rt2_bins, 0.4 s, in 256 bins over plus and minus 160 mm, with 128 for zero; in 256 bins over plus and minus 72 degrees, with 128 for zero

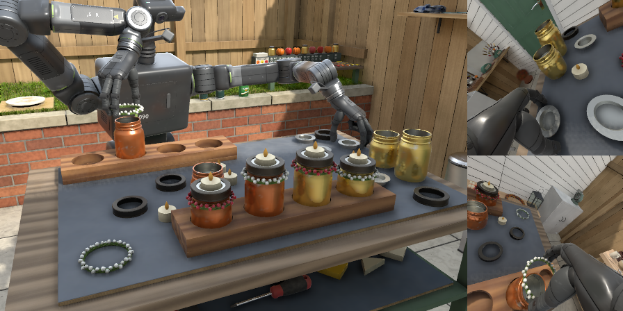R 378 -202 1041, 2 -2 -100, 54 -84 2, 88, tips 15 -7 124, 24 96 125, 6 96 125, -10 41 61, -22 40 55. L 605 410 888, 1 0 -100, -94 -33 -1, 79, tips 15 0 124, 24 -94 126, 6 -94 125, -10 -40 66, -22 -39 60. Base. Camera 1336 -567 1290, -75 55 -36, 59 81 0

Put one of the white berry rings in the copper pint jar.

0 121 132 120 128 128 131 62 128 128 128 128 128 128 128 128 128 128 128 128 128 128 128 128 128 128 128 128 128 44 128 128 128 128 128 128 128 128 128 128 128 128 128 128 128 128 128 128
